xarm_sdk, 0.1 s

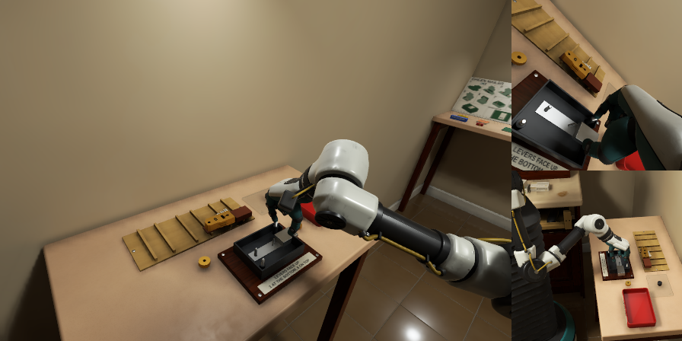R 385 -394 938, -5 -13 -99, 90 -43 1, 21, tips 16 21 124, 15 73 125, 7 43 74, -10 40 65, -22 40 59. Base. Camera 276 65 1313, 33 -82 -47, -90 -42 9
arm.set_servo_cartesian([384.8, -393.8, 938.4, 179.2, 8.2, 64.5])
arm.set_gripper_position(190)
arm.move_thumb(15.5, 21.5, 124.2)
arm.move_index(14.9, 72.9, 125.2)
arm.move_middle(6.5, 42.9, 74.1)
arm.move_ring(-9.8, 40.3, 65.3)
arm.move_little(-21.8, 39.5, 59.0)
base.move(0.0, 0.0, 0.0)

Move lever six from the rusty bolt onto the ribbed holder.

arm.set_servo_cartesian([385.1, -394.2, 938.0, 179.3, 8.2, 64.5])
arm.set_gripper_position(207)
arm.move_thumb(14.5, 19.5, 125.2)
arm.move_index(14.9, 74.9, 126.2)
arm.move_middle(6.5, 43.0, 74.3)
arm.move_ring(-9.8, 40.1, 65.3)
arm.move_little(-21.6, 39.5, 59.1)
